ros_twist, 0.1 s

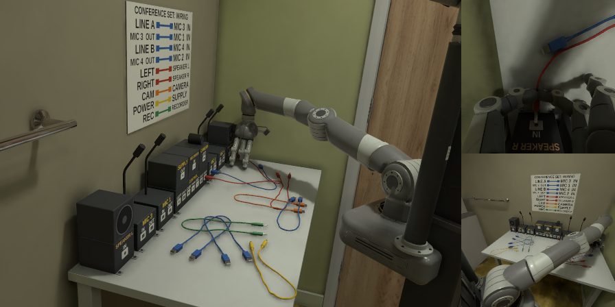R 833 -36 24, 1 1 -100, -57 82 0, 0, tips 0 -13 159, 30 95 176, 0 8 162, -30 94 176. Camera -430 1059 574, 74 -60 -30, -61 -79 7

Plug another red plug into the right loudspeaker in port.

twist: {linear: {x: 0.007, y: 0.014, z: -0.002}, angular: {x: 0.06, y: 0.02, z: 0.00}}
gripper: {position: 0.000}
thumb: {thumb_x: 0.000, thumb_y: -0.015, thumb_z: 0.005}
index: {index_x: 0.000, index_y: 0.000, index_z: 0.000}
middle: {middle_x: 0.000, middle_y: 0.020, middle_z: 0.010}
ring: {ring_x: 0.000, ring_y: 0.000, ring_z: 0.000}
